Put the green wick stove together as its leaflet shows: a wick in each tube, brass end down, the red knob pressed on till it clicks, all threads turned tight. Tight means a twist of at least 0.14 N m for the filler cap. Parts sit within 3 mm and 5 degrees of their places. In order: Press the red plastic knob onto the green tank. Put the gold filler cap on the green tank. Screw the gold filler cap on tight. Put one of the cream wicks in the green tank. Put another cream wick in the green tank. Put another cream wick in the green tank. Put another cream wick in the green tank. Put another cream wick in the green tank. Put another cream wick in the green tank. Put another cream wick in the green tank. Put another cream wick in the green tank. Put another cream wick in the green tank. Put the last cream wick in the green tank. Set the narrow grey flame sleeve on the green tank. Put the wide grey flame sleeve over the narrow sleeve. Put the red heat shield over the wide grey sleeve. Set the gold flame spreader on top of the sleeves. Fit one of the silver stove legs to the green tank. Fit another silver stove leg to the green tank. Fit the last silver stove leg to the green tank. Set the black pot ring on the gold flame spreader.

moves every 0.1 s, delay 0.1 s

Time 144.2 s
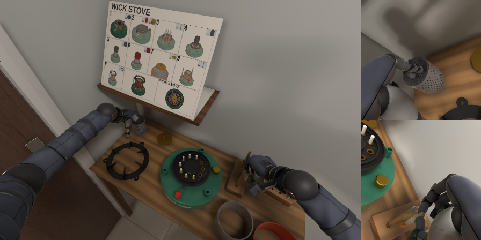C546 R555645323498600510480490598000t517535606i519554608m507544569r490541561l478540555e608613233 L439656391500600500479500402095t515508624i524398626m506398626r490460566l478461560e401600294

R446492505500502500500
R446494508
R448497512500501500500
R455502515500502500500e461511528
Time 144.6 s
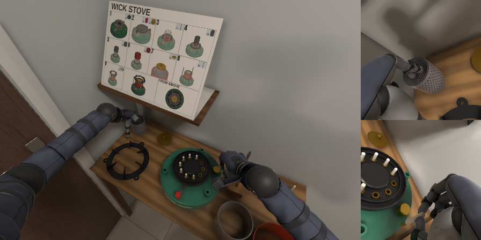C546 R532642326498600510483490598000t517535606i519554608m507544569r490541561l478540555e589623245 L439656391500600500479500402095t515508624i524398626m506398626r490460566l478461560e401600294

R464507516
R479511511
R492512505500500500500
hold
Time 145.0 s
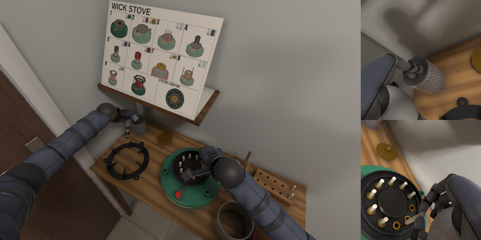C546 R519645331498600509484490598000t517535606i519554608m507544569r490541561l478540555e581624250 L439657391500600500479500402095t515508624i524398626m506398626r490460566l478461560e401600294

hold
R501500500
hold
R500501500
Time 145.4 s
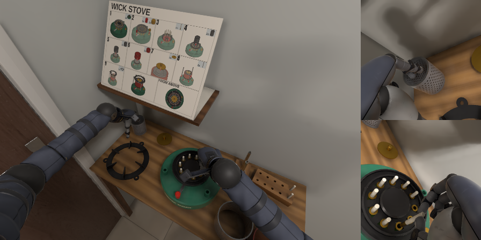C546 R519646332498600510484490598000t517535606i519554608m507544569r490541561l478540555e580625250 L439656391500600500479500402095t515508624i524398626m506398626r490460566l478461560e401600294

R500502500
R500504500
R500506500
R500507500
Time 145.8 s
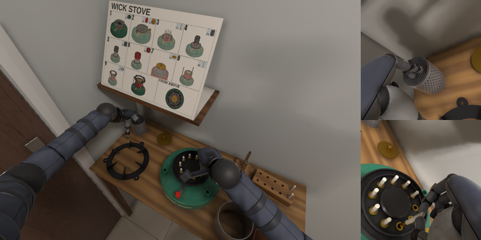C546 R519647332498600510484490598000t517535606i519554608m507544569r490541561l478540555e580625250 L439656391500600500479500402095t515508624i524398626m506398626r490460566l478461560e401600294

R500505500
hold
hold
hold
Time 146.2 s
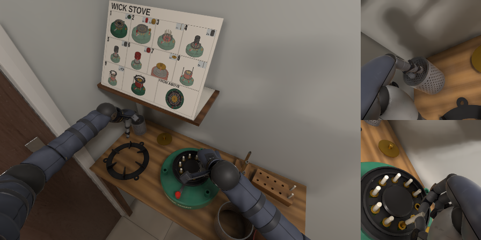C546 R519649332498600510484490598000t517535606i519554608m507544569r490541561l478540555e580625249 L439656391500600500479500402095t515508624i524398626m506398626r490460566l478461560e401600294

R500511498
R501522498
R501525498
R500521500
